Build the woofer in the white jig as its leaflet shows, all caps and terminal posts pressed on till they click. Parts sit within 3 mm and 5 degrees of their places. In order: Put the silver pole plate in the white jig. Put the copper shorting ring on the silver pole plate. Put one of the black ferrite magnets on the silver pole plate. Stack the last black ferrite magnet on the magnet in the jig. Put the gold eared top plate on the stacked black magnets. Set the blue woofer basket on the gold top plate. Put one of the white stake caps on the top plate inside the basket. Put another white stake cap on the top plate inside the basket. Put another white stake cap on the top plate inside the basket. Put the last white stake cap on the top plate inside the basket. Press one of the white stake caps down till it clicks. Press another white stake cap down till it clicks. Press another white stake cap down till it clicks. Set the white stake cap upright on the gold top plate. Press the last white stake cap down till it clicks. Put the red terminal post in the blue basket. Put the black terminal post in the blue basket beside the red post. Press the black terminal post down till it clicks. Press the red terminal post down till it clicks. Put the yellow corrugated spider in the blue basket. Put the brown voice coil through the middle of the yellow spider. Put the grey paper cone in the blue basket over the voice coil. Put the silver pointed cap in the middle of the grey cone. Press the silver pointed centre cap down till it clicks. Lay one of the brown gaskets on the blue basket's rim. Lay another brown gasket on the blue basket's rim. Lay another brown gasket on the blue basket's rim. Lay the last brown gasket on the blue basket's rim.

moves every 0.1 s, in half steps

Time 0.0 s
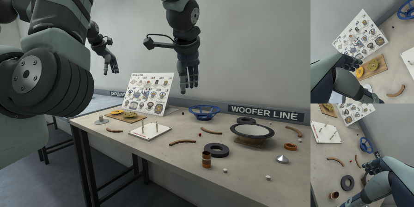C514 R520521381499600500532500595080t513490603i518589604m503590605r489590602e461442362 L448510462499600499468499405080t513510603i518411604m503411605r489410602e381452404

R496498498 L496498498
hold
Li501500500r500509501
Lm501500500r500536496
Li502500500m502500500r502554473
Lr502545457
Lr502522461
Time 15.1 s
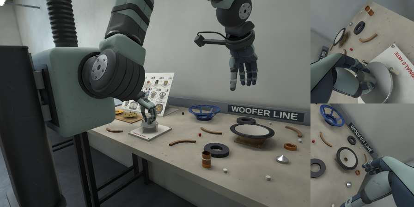C514 R557521377499600500569501573080t513490603i518589604m503590605r489590602e496441385 L486572463501600498412502548017t512477605i520447605m505446605r491464547e410488501

L497508496
L497508496
L498508499
L498508499
L498508499
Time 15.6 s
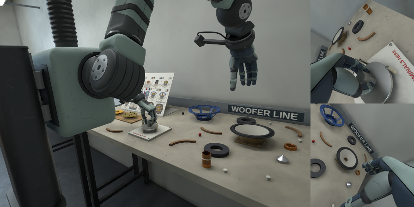C514 R557521377499600500569501573080t513490603i518589604m503590605r489590602e496441385 L486576462501600498412502548017t512477605i520447605m505446605r491464547e410490501

L499506497
L499506497
L498506499
L498506499
L498504499
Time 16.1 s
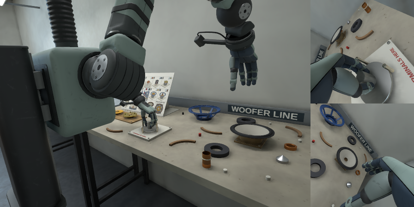C514 R557521377499600500569501573080t513490603i518589604m503590605r489590602e496441385 L486578462501600498412502548017t512477605i520447605m505446605r491464547e411491501

L498502499
L498502499
L496502498
hold
Lt503483495i498510496
hold
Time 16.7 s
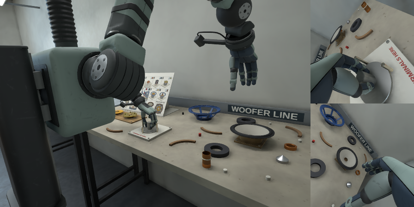C514 R557521377499600500569501573080t513490603i518589604m503590605r489590602e496441385 L486579462502600498412502548017t512477605i520448605m505447605r491464547e411492502

L498500499
hold
Rr500499500
Ri501500500m501500500r500483501
Ri502500500r501456489
Rm502500500r502447464
Rr502463455
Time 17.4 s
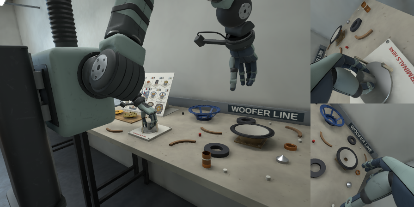C514 R557521377499600500569501573080t513490603i519589604m504590605r490547591e496442385 L486579462501600498412502548017t513477605i520447605m506447605r491464547e412492502

Rr501486465
hold
Rr500500495
L498496499
hold
hold
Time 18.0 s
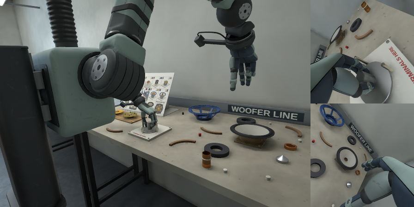C514 R557521377499600500569501573080t513489603i520589604m505590605r491534556e496442385 L486579462501600498412502548017t513477605i520447605m506447605r491464547e412492501

hold
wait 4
R502500501i500499501 Lt503484495i498509497
R521508508500506500500t500504501i500494501m500496500 L498500499t501492498i499505499m500504499
R542518514500510500500t500507501i500490501m500493500 L498502499t500501500i501500500m500501500
R560536522500514500500t500510501i500489500m500490500 Li500499500m500499500
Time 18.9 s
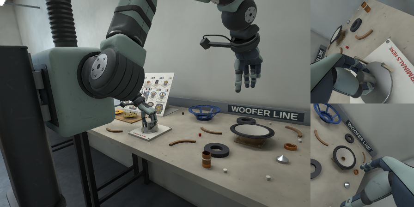C514 R563524379499600500572501569075t513494604i519580607m505585605r491534556e499443386 L486579462502600498412503548019t513478605i520446605m506446606r491464547e412492501

R572552526501518498500t500510500m500489500
R577564528501518498500t500511500i500494499m500489500 Lt500501500i499499500m500499500
R579568529501518498500t500504500i501500500m500498500r500500499 L498498499i500499500m500498500
R579570529501520498500t500511500i500495500m500495499r500500498 L499486497t500505500i500495500m500494500r500500501
R579570529501520498500t500502500i500498500m500498500r500500499e557564529 L496472498t500506500i500492500m500492500r500501504
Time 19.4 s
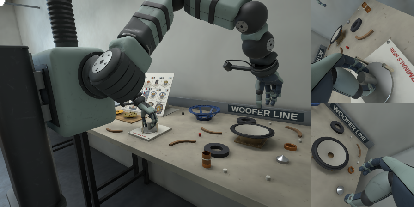C514 R584541387499600500583501556053t513508605i520573605m505574605r491534555e515455392 L486578462501600498412502548026t513481605i520443605m506442606r491464548e411492501

R579572529501520498500t500504500e555570529 L493456501t500505500
R579572529501518498500t500498500m500499500r500500501 L489446508500498500500t500502500i500496500m500497500r500501505
R577572528501518498500m500499500 L473442525r500501504
R576574527499518497500 L455442543500498500500r500501504
R573574528499518497500 L439442557502496501500
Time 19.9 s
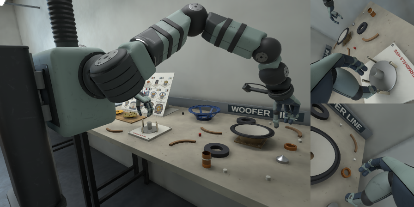C514 R605561395499600500591500541052t513507605i520572605m505572605r491534555e528472396 L480564469501600498411502546034t512484605i520437606m506437606r491466555e400484500

R569570527499518497500 L431444565502496501500
R560564522501516498500 L428446567501496503500
R551556518500514500500 L428448567501496503500e410508484
R539546512500510500500 L430452568502496501500
R525536508499506497500 L432456567502496501500
